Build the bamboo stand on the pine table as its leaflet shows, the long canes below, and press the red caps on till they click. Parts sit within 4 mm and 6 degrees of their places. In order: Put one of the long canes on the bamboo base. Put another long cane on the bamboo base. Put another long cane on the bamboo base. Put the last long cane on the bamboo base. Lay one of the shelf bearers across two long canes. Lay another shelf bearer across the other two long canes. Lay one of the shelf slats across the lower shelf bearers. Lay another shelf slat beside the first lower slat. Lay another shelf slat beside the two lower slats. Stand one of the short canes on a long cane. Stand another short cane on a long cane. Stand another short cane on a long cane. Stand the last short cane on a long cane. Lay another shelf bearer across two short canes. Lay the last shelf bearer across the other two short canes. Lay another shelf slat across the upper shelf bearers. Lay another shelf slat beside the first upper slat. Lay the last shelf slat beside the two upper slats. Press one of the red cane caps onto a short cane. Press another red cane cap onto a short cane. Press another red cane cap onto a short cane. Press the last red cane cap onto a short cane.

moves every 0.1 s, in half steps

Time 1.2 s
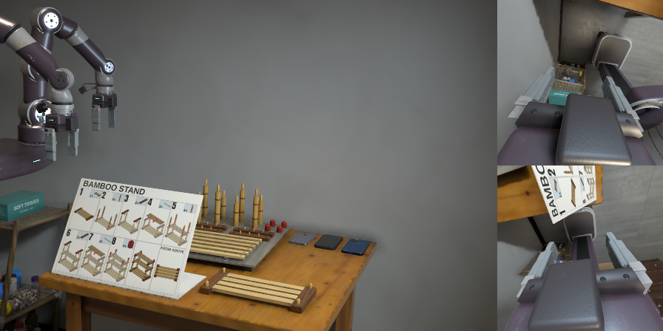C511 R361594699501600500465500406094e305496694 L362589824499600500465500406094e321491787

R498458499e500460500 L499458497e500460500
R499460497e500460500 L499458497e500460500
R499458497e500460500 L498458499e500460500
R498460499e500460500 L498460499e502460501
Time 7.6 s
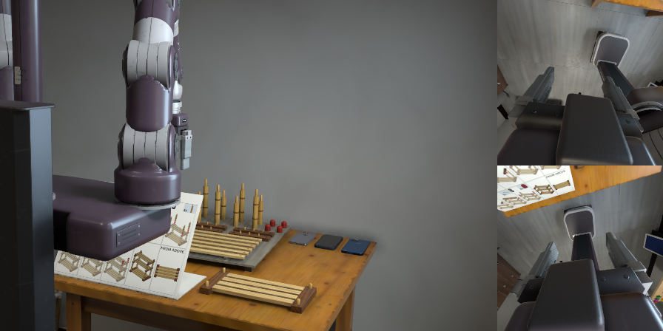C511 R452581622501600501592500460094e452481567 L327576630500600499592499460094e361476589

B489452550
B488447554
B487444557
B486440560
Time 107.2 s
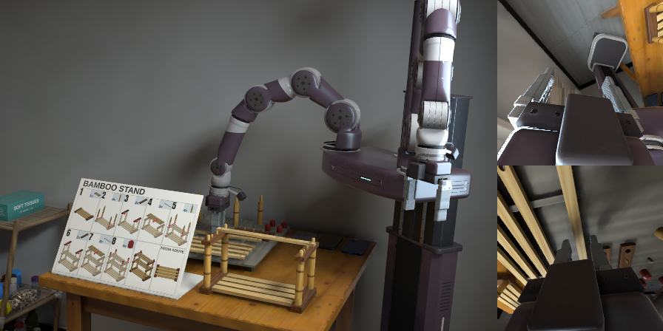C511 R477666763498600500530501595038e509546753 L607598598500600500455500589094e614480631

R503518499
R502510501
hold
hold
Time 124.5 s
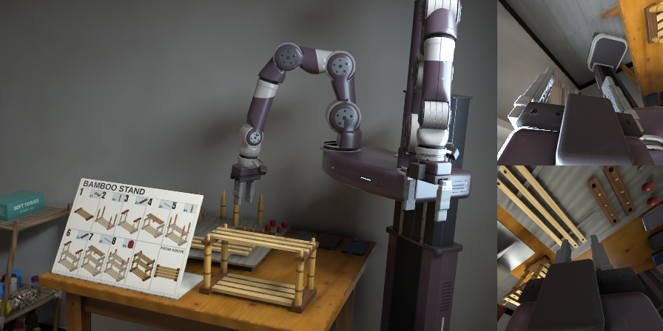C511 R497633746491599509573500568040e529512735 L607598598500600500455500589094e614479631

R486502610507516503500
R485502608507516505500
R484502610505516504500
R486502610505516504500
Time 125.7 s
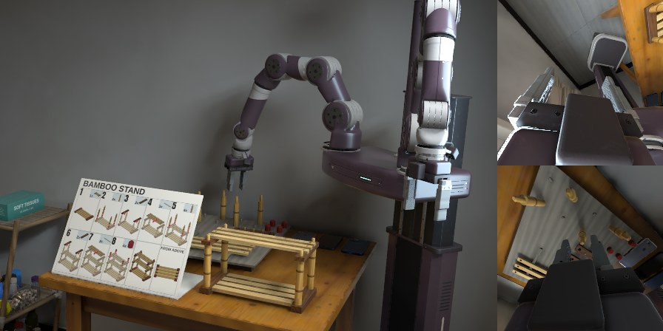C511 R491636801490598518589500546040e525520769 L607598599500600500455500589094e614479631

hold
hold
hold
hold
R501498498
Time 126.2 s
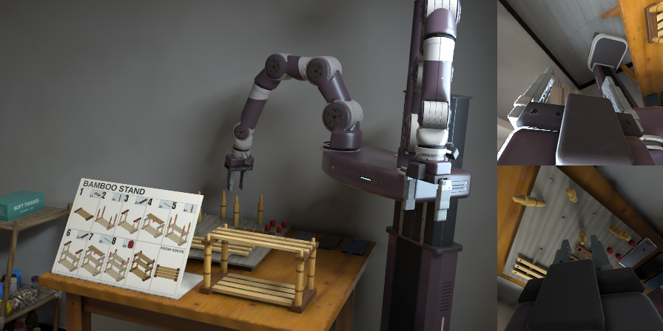C511 R491636801490598518589500546040e526520768 L607598599500600500455500589094e613479631

hold
hold
hold
R502506501
R504514500502500501500
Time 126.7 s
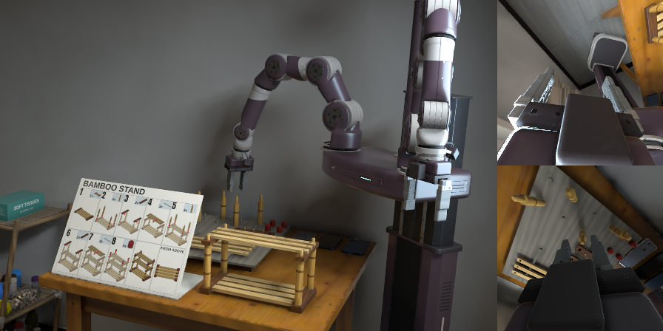C511 R491637801490598518589500546040e525521768 L607598598500600500455500589094e613479631

R504518500
R502520501
R502534501
R502546501
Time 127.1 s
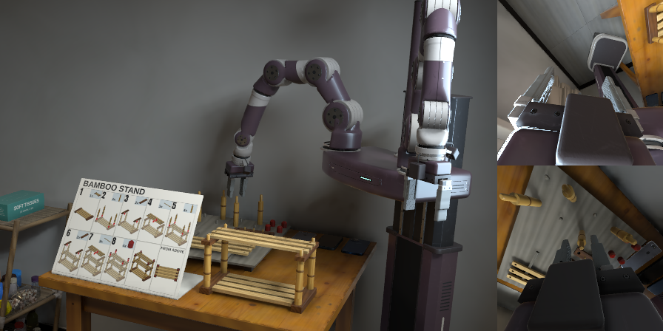C511 R491644801490598519589500546040e524525769 L607598598500600500455500589094e614479631

R503552499
R503552499
R503554499
R500550500
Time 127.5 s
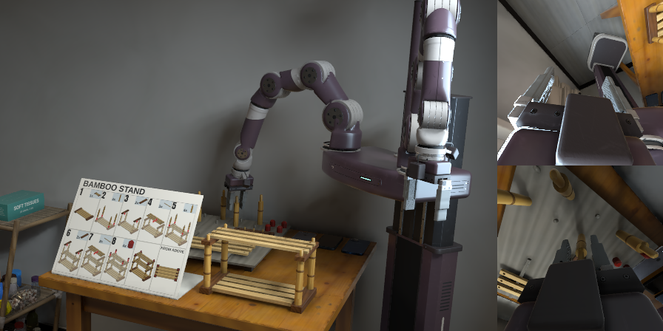C511 R492656801490598519589500546040e522536771 L607598598500600500455500589094e614479631

R501532498
R501514498
R503504499
hold
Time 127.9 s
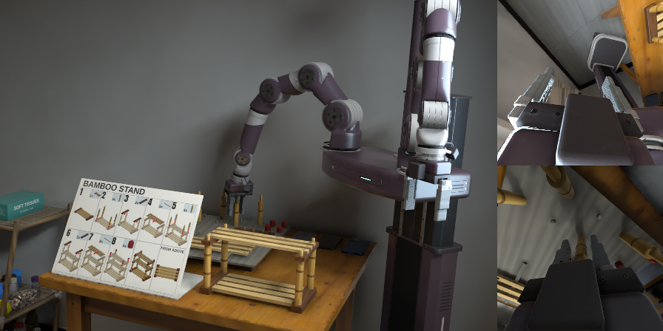C511 R492659801490598519589500546040e522541771 L607598598500600500455500589094e613479631

hold
R500496500500500500460
hold
hold
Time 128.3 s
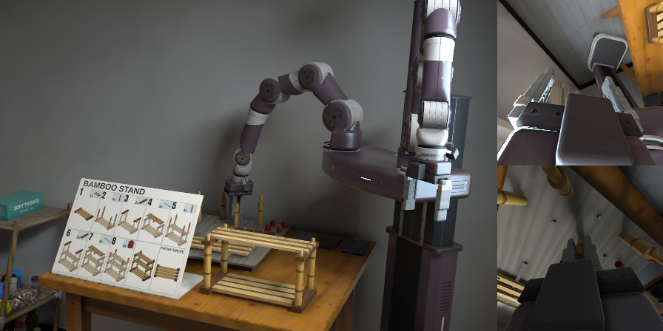C511 R491659801490598519589500546019e522540771 L607598599500600500455500589094e614479631

hold
hold
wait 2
R501472498
R501446496
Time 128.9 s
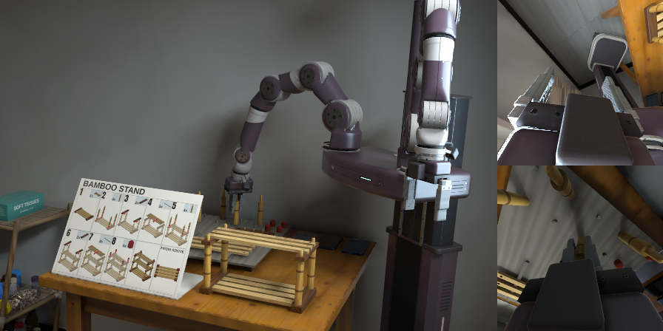C511 R491655801490598519589500546019e522539771 L607598599500600500455501589094e614479631

R500440487499496502500
R500448470500492500500
R497456439500484500500
R496464409500478500500
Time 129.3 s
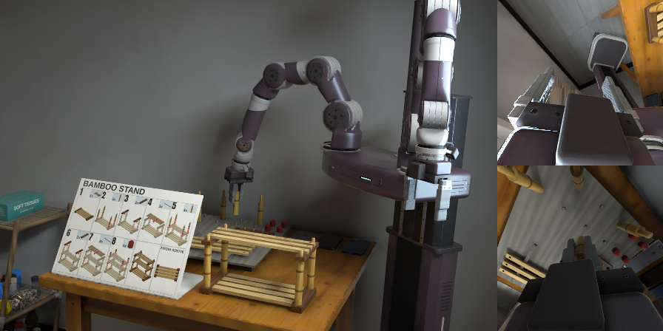C511 R491645792488597519585500553019e524528765 L607598599500600499455501589094e614479631

R495466393498474499500
R495468387498474499500
R495470387498472499500
R495470389498472499500
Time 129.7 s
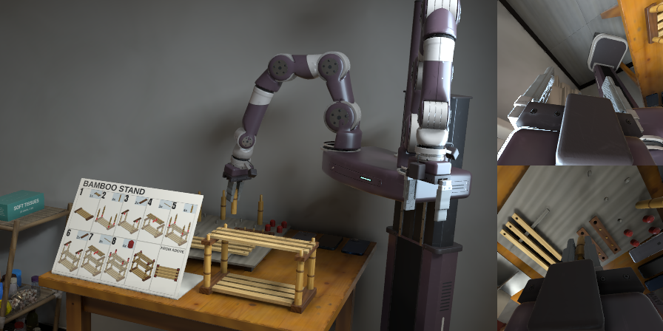C511 R489638768485597516572500569019e527520750 L607598598500600500455501589094e613479631

R495468389498472499500
R495468387498472499500
R497470388496472499500
R497470390496474499500
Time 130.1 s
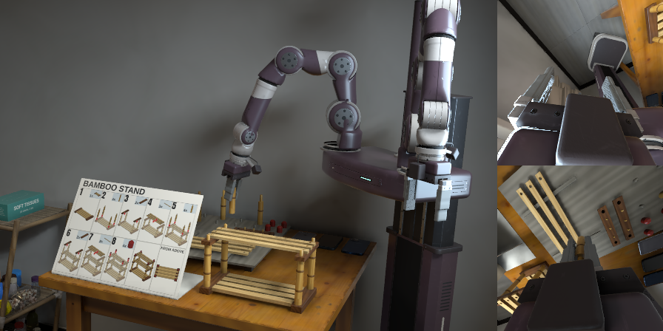C511 R487631745482598513557500582019e530514737 L607598598500600500455501589094e613479631

R495470389496472499500
R495470389498472499500
R497470390498472499500
R495468387496472499500
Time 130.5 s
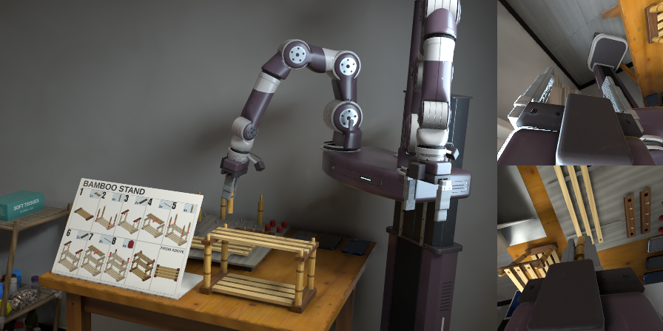C511 R486624721480598509540499592019e532509725 L607598598500600500455500589094e613479631

R497470388496472499500
R495470387498472499500e500482449 Le499500502
R495468389498472499500
R495468393498474499500
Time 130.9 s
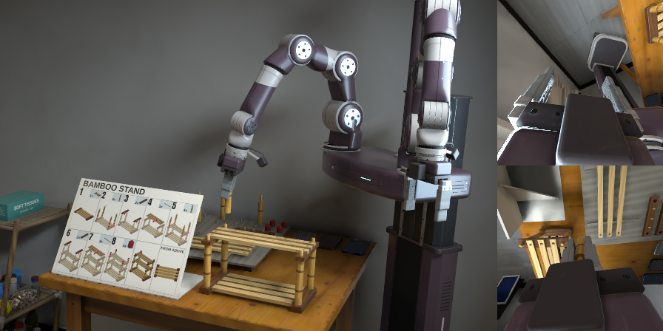C511 R484618700479598506523499597019e533506714 L607598598500600500455500589094e614479631

R498474409496478499500
R498480431496482499500
R500488461
R500496487500496500500
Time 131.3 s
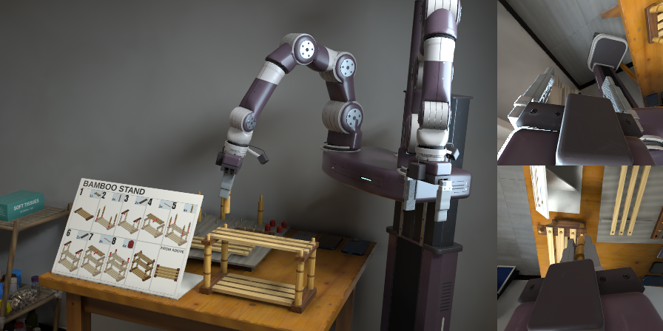C511 R484614685479598502511500599019e534505708 L607598598500600500455500589094e614479631

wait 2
R501498503
hold
R501498503
R502498505
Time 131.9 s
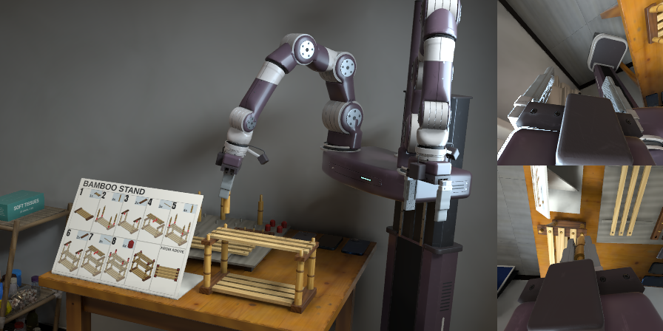C511 R484614685479598502510500599019e534505707 L607598598500600500455500589094e614479631

hold
R501498503
hold
hold
R501518503
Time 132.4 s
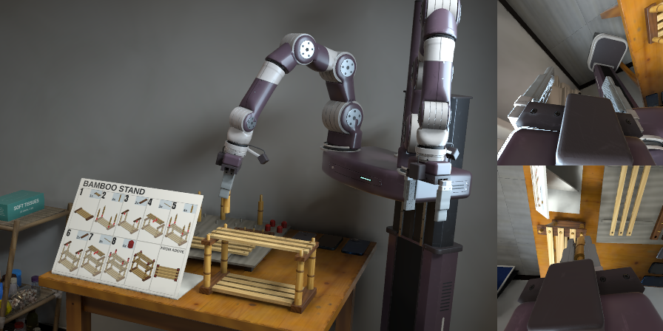C511 R484614685479598502510500599019e534505707 L607598598500600500455500589094e614479631

R501538503497500501500
R499540502
R499534502
R501526503
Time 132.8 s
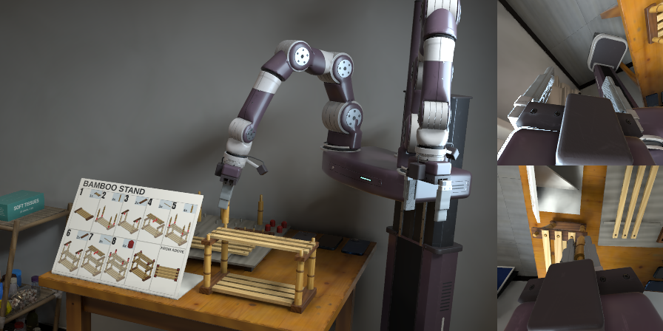C511 R483622685479598501510501599019e531510706 L607598598500600500455500589094e614479631

R504520501
R502516501
R501516503
R501510503
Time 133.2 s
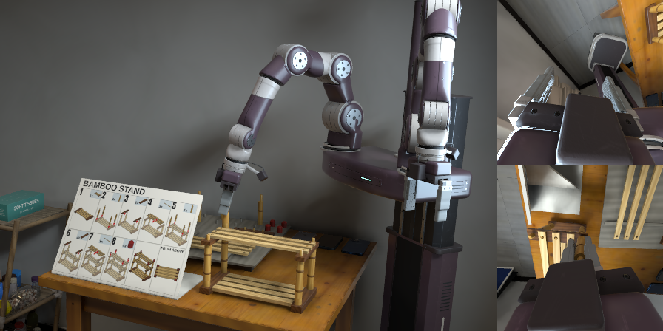C511 R483627685479598501510501599019e529513705 L607598598500600500455500589094e614479631

hold
hold
R501500503500500500521
hold
hold
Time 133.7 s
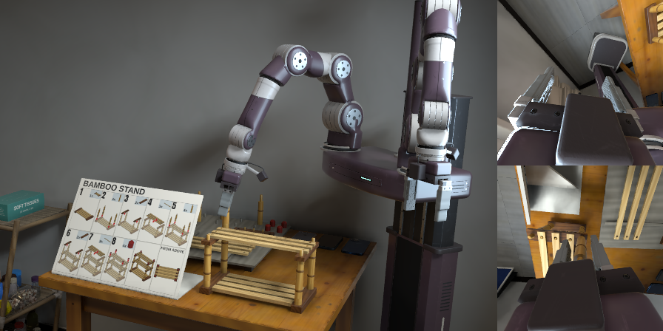C511 R483627685479598501510501599040e529513705 L607598598500600500455500589094e614480631

hold
R502498501
R506480500
R510456502
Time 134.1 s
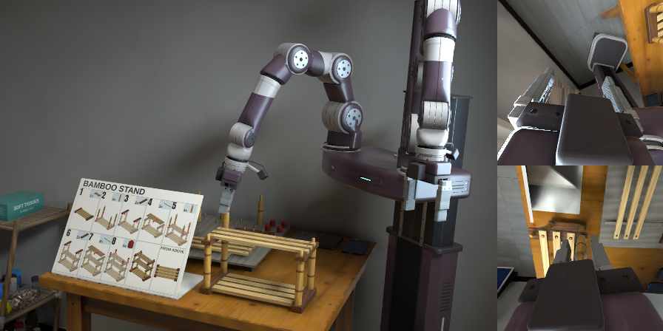C511 R484624685479598501510501599040e530512705 L607598598500600500455500589094e614479631

R515438501
R516430502
R517428506
R515428512500502500500
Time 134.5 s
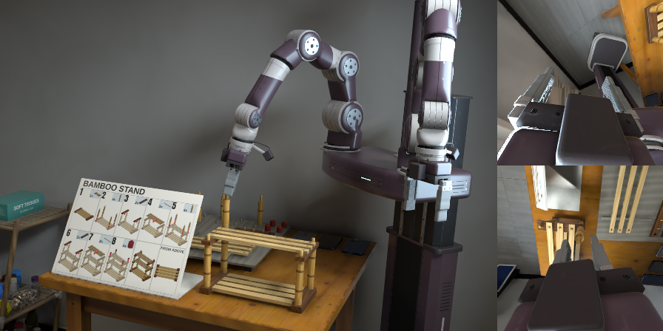C511 R487609686478598501510501599040e537502709 L607598598500600500455500589094e614479631

R506446536501508498500
R492472567501516498500
R481500589501520498500
R475518600500522500500
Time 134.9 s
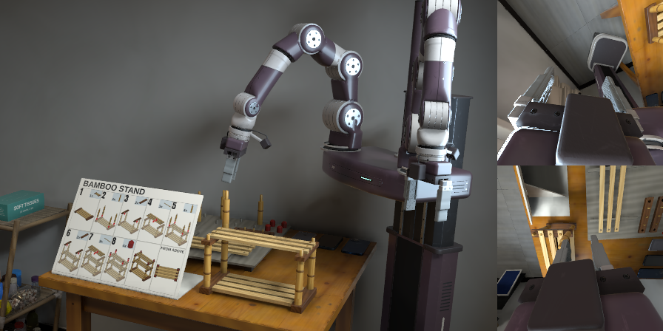C511 R485605700479598503522501598040e540497716 L607598598500600500455500589094e614479631

R473524605502524501500
R471526605502524501500
R472528603503522499500
R473526605502524501500
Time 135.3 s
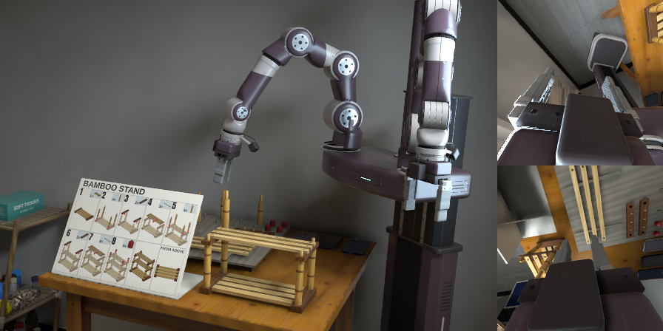C511 R479611722481598507538501593040e534500724 L607598598500600500455500589094e614479631

R473526605502524501500
R473526605502524501500
R473528605502524501500
R473528605502524501500
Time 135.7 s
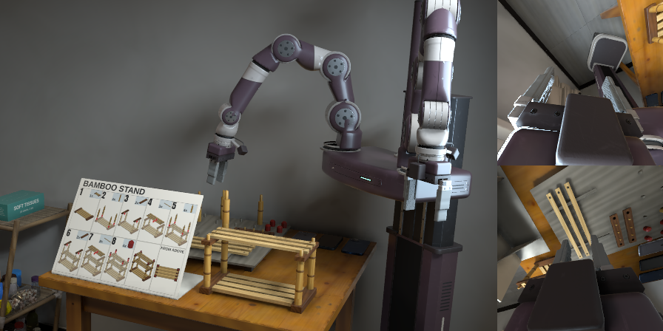C511 R473617745483598510554501584040e527505735 L607598598500600500455500589094e614479631

R472526603504522501500
R474526603504522501500
R474526603502524501500
R474526603502524501500
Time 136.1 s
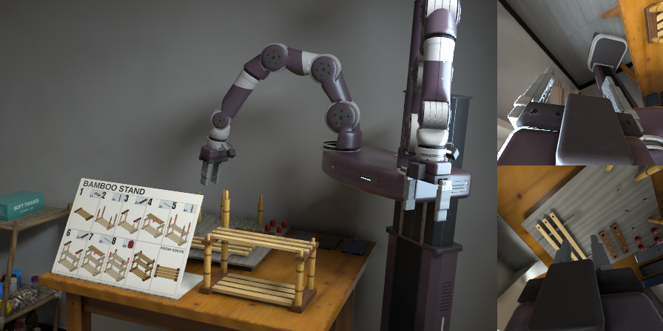C511 R468623764484598513565501576040e520512746 L607598598500600500455500589094e614479631

R473526605502524501500
R474526603502522501500
R474526603504522501500
R474526603504524501500
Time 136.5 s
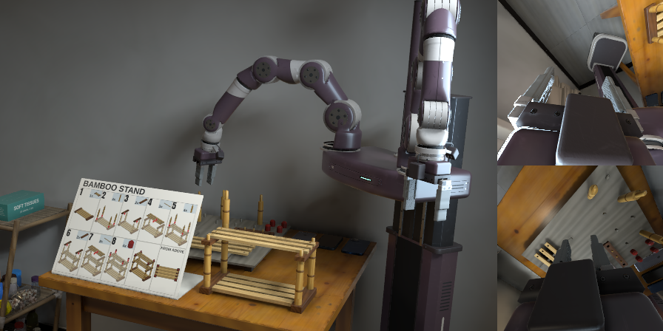C511 R462629786487598515577500564040e515523758 L607598598500600500455500589094e614479631

R475526602502524501500
R475528602501522503500
R477524590503520503500
R484518571504516501500
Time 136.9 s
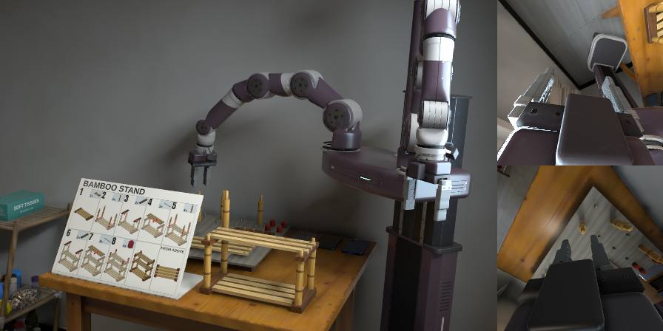C511 R457634807490598517587500550040e511537769 L607598599500600500455500589094e614479631

R491508541502510501500
R498502516
hold
hold
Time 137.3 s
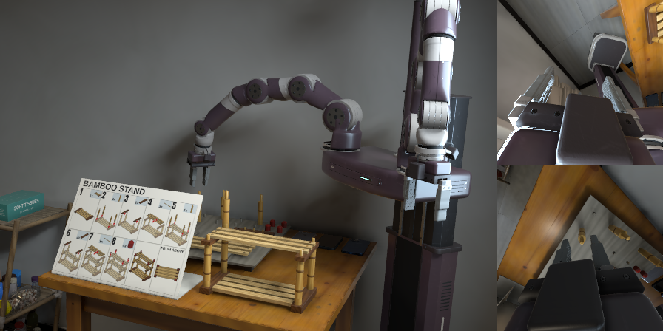C511 R456636812491598518589500546040e510541771 L607598598500600500455500589094e614480631

hold
hold
hold
R501498496
hold
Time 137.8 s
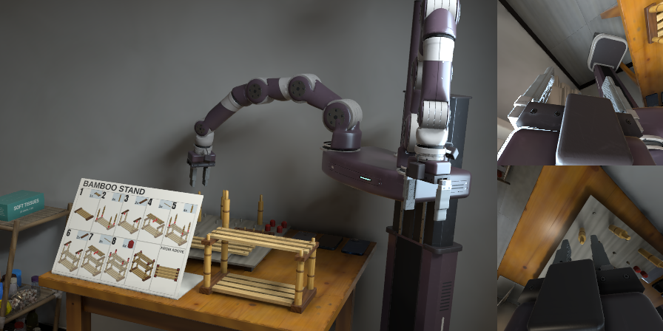C511 R456636812491598519589500546040e510541771 L607598599500600500455500589094e614479631

hold
hold
R504504501
R503512503501500503500
R503516503
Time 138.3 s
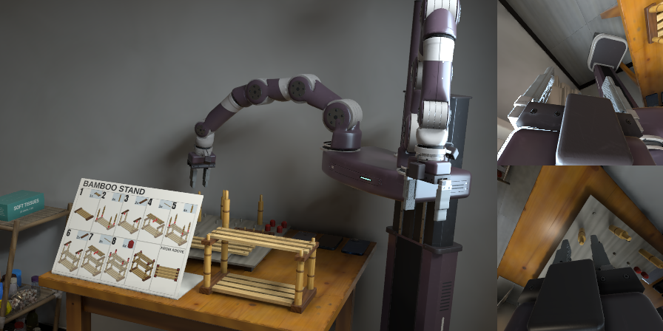C511 R456638813490598519589500546040e510542771 L607598599500600500455500589094e614479631

R502520501
R503532499
R501546498
R501552498
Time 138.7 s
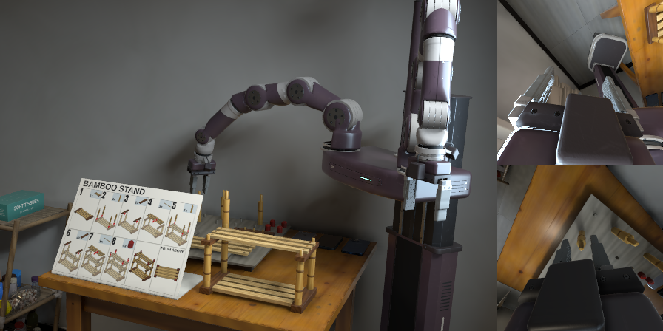C511 R456645813490598519589500546040e509548772 L607598598500600500455500589094e614479631

R503552499
R503552499
R503548499
R503532499
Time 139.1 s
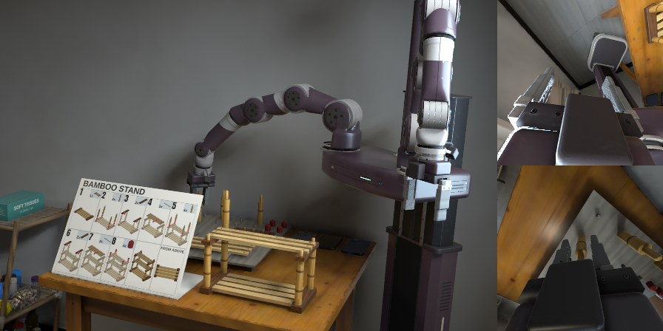C511 R456657813490598519589500546040e509559772 L607598599500600500455500589094e614479631

R500514500
R500504500
R503500499
R503496499
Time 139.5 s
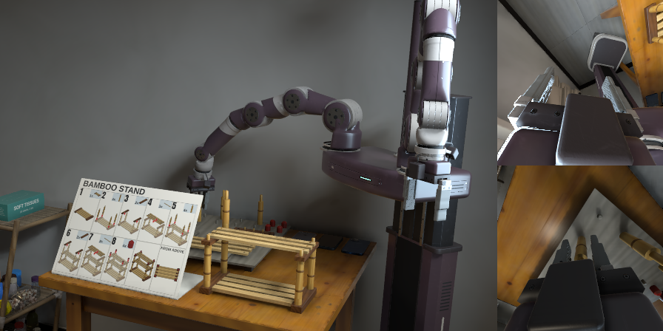C511 R456659813490598519589500546040e509561772 L607598599500600500455500589094e614479631

R503496499500500500460
hold
hold
hold
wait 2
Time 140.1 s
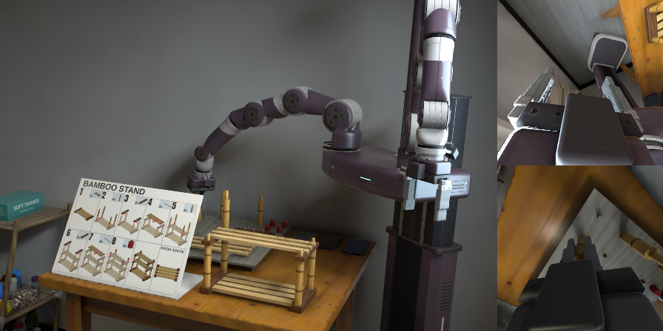C511 R456659813490598519589500546019e509561772 L607598599500600500455500589094e614479631

R501470498
R503446497
R507440488500496500500
R514448473500490500500
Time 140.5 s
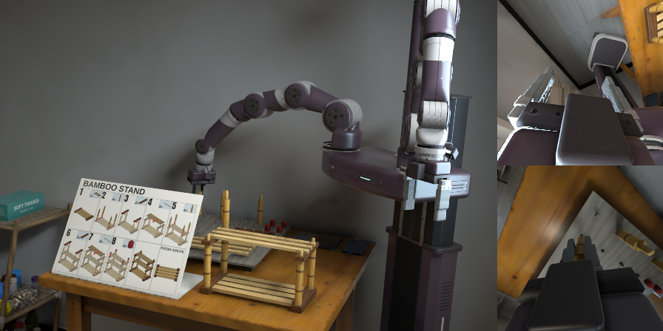C511 R456651812489598519588501547019e509552772 L607598599500600500455501589094e614480631

R522456446500480500500
R532466420499470497500
R538470405499464497500
R541472402499462497500
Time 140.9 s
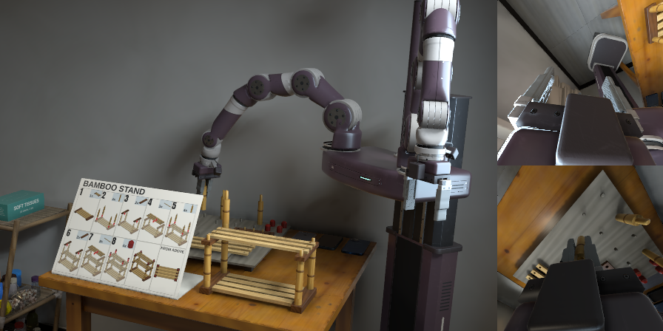C511 R461643797485597517577500564019e512536765 L607598599500600500455501589094e614479631

R542472400499460497500
R542474400498462499500
R543476403498462499500
R544476405498462499500
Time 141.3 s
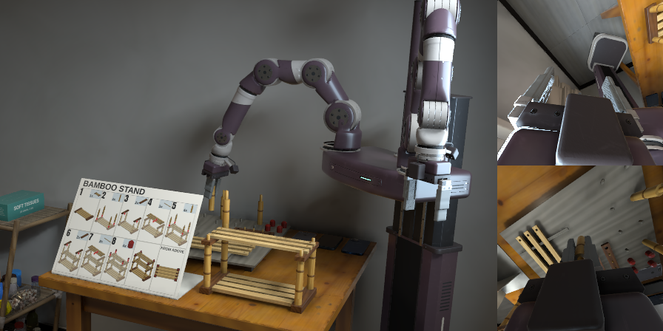C511 R470638776481597513555500583019e516523755 L607598598500600500455501589094e614479631

R545476408499462497500
R547478409499460497500
R548480413498460499500
R549482416498462499500
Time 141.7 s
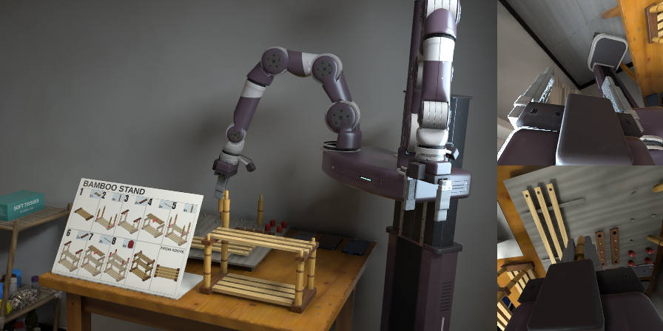C511 R479633757478597507529500596019e521514745 L607598598500600500455501589094e614479631

R551482416499462497500e522468459
R551482416499460497500e540478457 Le501500498
R552484417498460499500e554486458 Le501500496
R554484418498462499500e562492461 Le501500496
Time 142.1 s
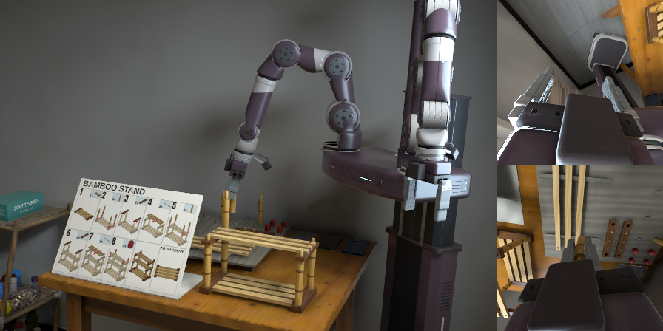C511 R489629740478597501501499600019e529509736 L607598598500600500455500589094e613479631

R555484422499462497500e567494465 Le501500496
R553484426499460497500e563492470
R553484426496460499500e554488471
R553484426496460499500
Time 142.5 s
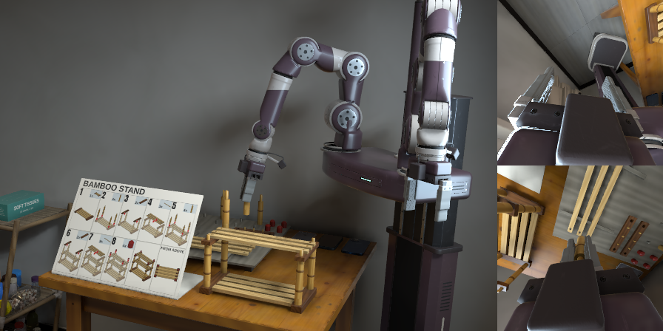C511 R499627725478598496476499597019e541506729 L607598598500600500455500589094e614479631

R553484426498460499500
R555486427499462497500e536488473
R555484427499462497500e529484475 Le502500501
R553484426498460499500e531486475
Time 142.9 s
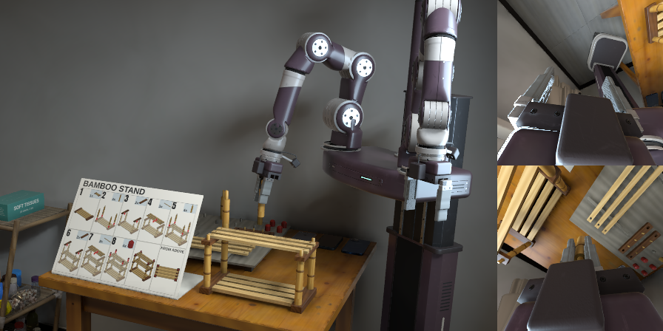C511 R512623708481598490447499585019e548503723 L607598598500600500455500589094e613479630

R555486427496460499500
R555484427497460497500
R555484429499460497500
R555484429499460497500
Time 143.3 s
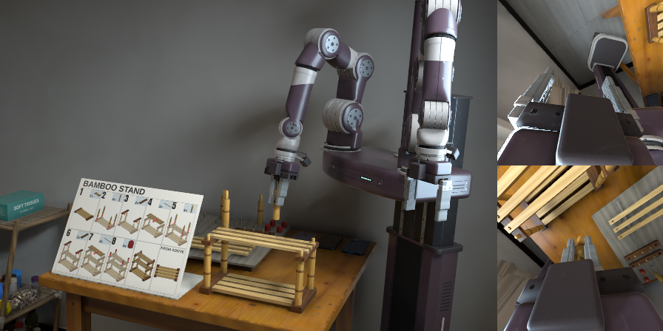C511 R524620692485598485425499566019e553500717 L607598598500600500455500589094e613479630

R555484429499462497500
R555482429499462497500
R557484427499460497500
R557484427497460497500
